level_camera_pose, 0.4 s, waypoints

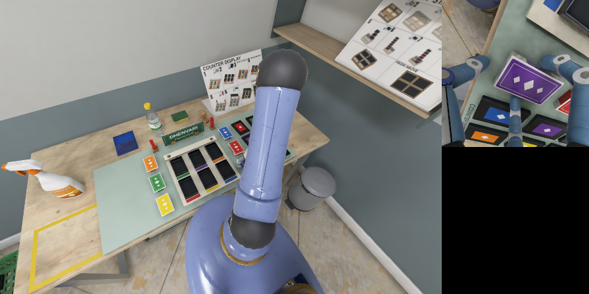R 147 750 430, -1 100 1, -45 -1 89, 76, tips 0 -46 146, 40 23 146, -40 23 147. Base. Camera 780, 0 81 59, 100 0 0
R537688358499600501455499589076t500500500i500500500m500500500 B500500500

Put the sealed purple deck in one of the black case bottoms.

R537688358500600501455499589050t500514500i488493500m513493500
